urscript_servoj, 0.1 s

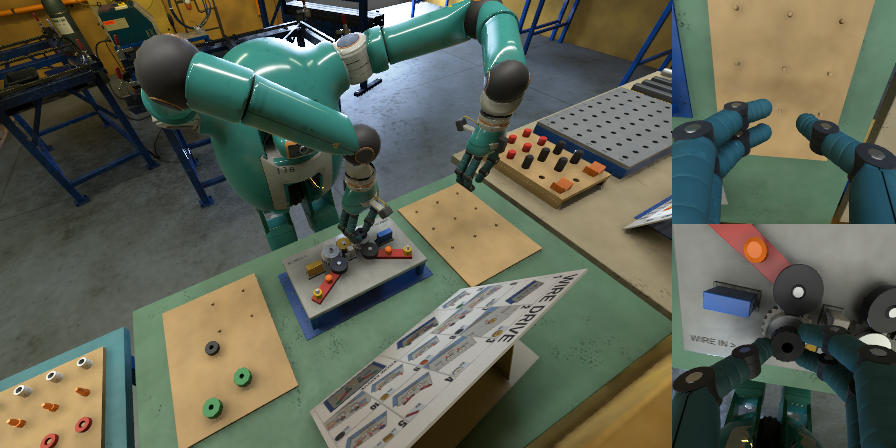R joints 127 27 -113 94 126 -56 148, 400 39 108, -1 0 -100, 25 -97 -1, 17, tips 0 -16 145, 12 19 146, -12 16 146. L joints 97 84 -85 106 -76 83 134, 434 332 152, 0 1 -100, -5 100 1, 19, tips 0 19 145, 12 -18 147, -12 -18 147. Torso joints 485. Base. Camera 809 -193 650, -62 26 -74, 46 89 -7
servoj([2.2247, 0.4649, -1.9717, 1.6389, 2.2011, -0.9858, 2.5907]) # right
rq_move(221) # right
set_thumb([0.000, -0.016, 0.145]) # right
set_index([0.012, 0.019, 0.146]) # right
set_middle([-0.012, 0.016, 0.146]) # right
servoj([1.6888, 1.4665, -1.4860, 1.8429, -1.3324, 1.4549, 2.3359]) # left
rq_move(216) # left
set_thumb([0.000, 0.019, 0.145]) # left
set_index([0.012, -0.018, 0.147]) # left
set_middle([-0.012, -0.018, 0.147]) # left
set_torso([0.485])
set_base([0.000, 0.000, 0.0000])

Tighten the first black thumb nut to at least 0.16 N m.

servoj([2.2303, 0.4643, -1.9814, 1.6378, 2.2024, -0.9805, 2.6348]) # right
rq_move(251) # right
set_thumb([0.000, 0.011, 0.131]) # right
set_index([0.012, -0.002, 0.137]) # right
set_middle([-0.012, -0.003, 0.137]) # right
servoj([1.6888, 1.4642, -1.4862, 1.8409, -1.3325, 1.4553, 2.3361]) # left
set_thumb([0.000, 0.018, 0.145]) # left
set_index([0.012, -0.017, 0.147]) # left
set_base([0.000, 0.000, -0.0001])
